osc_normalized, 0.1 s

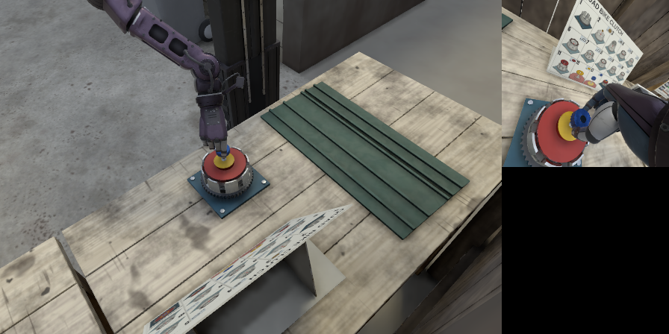R 325 -412 146, 0 0 -100, 85 -53 0, 18, tips 13 17 105, 13 59 105, 5 38 52, -9 35 47, -18 35 43. Base. Camera 842 -694 792, -51 36 -78, 63 78 -5

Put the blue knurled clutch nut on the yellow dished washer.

[0.003, -0.002, -0.012, 0.000, 0.000, 0.000, 0.93, 0.000, 0.000, 0.000, 0.000, 0.000, 0.000, 0.000, 0.000, 0.000, 0.000, 0.000, 0.000, 0.000, 0.000, 0.000, 0.000, 0.000, 0.000]
